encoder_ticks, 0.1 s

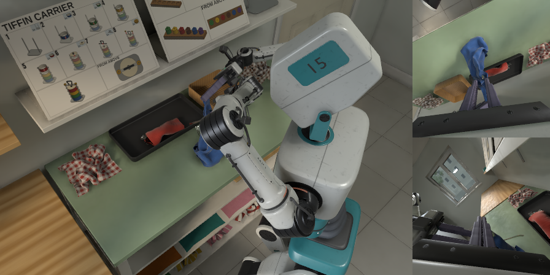R joints 107 71 -114 103 -1 46 -42, 489 -151 1049, 23 96 -17, 58 -27 -77, 2. L joints 136 0 -107 104 98 -57 66, 426 -123 1020, 51 -24 -82, 60 79 15, 21. Torso joints 290. Base. Camera 51 764 1942, 29 -61 -74, -90 -43 0
3261,2860,751,3217,2032,2572,1566,2,3600,2043,827,3233,3158,1404,2802,21,290,0,0,2048

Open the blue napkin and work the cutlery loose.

3261,2860,751,3217,2033,2572,1566,0,3624,2011,811,3250,3118,1406,2961,21,290,0,0,2048
